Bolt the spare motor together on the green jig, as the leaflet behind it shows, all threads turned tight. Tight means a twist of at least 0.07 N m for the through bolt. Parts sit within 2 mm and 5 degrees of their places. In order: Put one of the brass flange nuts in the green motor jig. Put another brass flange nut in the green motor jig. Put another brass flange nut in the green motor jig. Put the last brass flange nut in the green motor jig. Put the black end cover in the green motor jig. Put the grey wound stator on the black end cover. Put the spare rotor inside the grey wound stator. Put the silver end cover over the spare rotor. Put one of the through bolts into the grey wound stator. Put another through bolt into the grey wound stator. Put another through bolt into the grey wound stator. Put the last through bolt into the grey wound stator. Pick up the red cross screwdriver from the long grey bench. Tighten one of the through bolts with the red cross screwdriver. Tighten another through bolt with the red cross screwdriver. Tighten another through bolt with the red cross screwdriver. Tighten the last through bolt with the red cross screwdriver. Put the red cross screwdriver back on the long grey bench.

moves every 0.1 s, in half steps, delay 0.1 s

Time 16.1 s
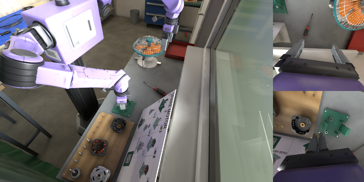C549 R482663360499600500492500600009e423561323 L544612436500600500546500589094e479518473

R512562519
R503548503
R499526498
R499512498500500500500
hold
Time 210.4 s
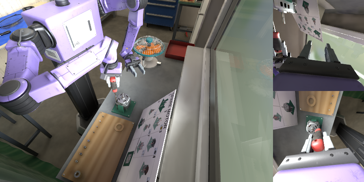C549 R470632372500600500400500501033e410583314 L505643406544506410590501544047e499558452

R497500499500354500500e497540503
R497498499500354500500
R497500499500354500500e498542507
R499500498500354500500
R501500497500354500500e500546511
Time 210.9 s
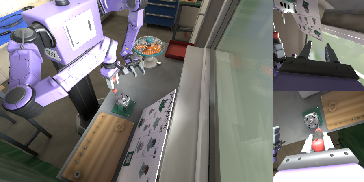C549 R470632372500600499465499406033e410591315 L505643406544506410590501544047e499558452

R501500497500354500500
R501500497500362500500e501544513
R499504498500402500500
R500506500500458500500
R500506500500534500500
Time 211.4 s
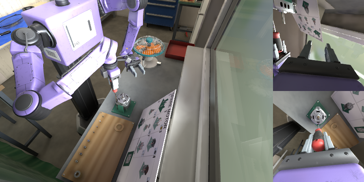C549 R470632371500600500562500422033e410600318 L505643406544506410590501544047e499558452

R499502503500594500500e499474492
R499500503500632500500
R499500503500646500500e498462488
R501500502500648500500
R501500502500648500500e498462490
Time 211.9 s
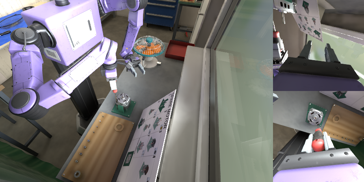C549 R470633371500600500506500400033e409595316 L505643406544506410590501544047e499558452

R501500502500648500500
R501500502500648500500e500464494
R503500501501648502500
R503500501501648502500e503466497
R503500501501648502500
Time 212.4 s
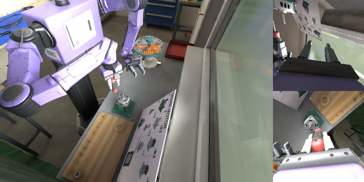C549 R470633372500600500413500451033e409587314 L505643406544506410590501544047e499558452

R503500501498648501500e504470499
R502500499500648500500
R502500499500648500500e501468497
R501500497501648502500
R501500497501648502500e500470500
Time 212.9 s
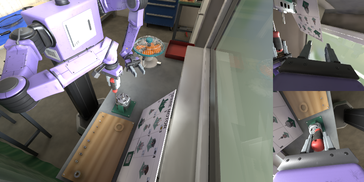C549 R471633372500600500418500557033e410579314 L505643406544506410590501544047e499558452

R501500497501650502500
R499500498500650500500e501470504
R499500498500650500500
R499500498500648500500e496470501
R499500498501648502500
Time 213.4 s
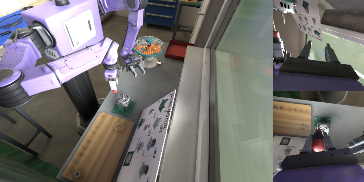C549 R471633371500600500517500599033e410571314 L505643406544506410590501544047e499558452

R499500498501640502500e500472504
R497500499500598500500
R498500501500550500500
R498500501500516500500
hold
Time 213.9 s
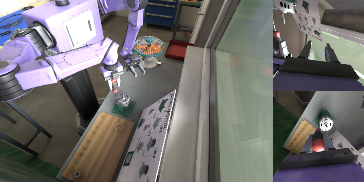C549 R470633371500600500586500551033e409566315 L505643406544506410590501544047e499558452

hold
R500496500500492500500
R500494500500478500500
R501494502500438500500e501516497
R501496502500396500500
